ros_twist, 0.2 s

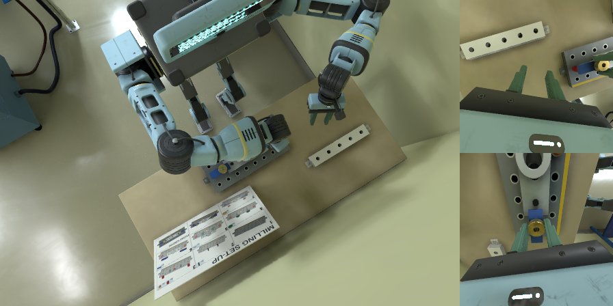R 456 32 84, 0 0 -100, -98 -18 0, 31. L 492 211 133, 35 -20 -91, -49 -87 0, 39. Base. Camera 558 -179 1199, -12 6 -99, 52 86 -2

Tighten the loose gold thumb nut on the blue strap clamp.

right_twist: {linear: {x: 0.000, y: 0.000, z: 0.000}, angular: {x: -0.01, y: -0.01, z: -0.32}}
right_gripper: {position: 0.001}
left_twist: {linear: {x: 0.000, y: 0.000, z: 0.000}, angular: {x: 0.00, y: 0.00, z: 0.00}}
left_gripper: {position: 0.039}
cmd_vel: {linear: {x: 0.000, y: 0.000}, angular: {z: 0.00}}
